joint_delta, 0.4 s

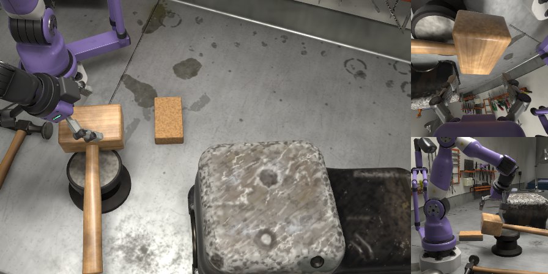R joints 30 6 117 -70 60 -45, 223 42 1066, -6 58 -81, -97 16 18, 82. Camera 733 -14 1732, -48 27 -83, 44 90 4

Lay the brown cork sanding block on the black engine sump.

R387549431458519485500
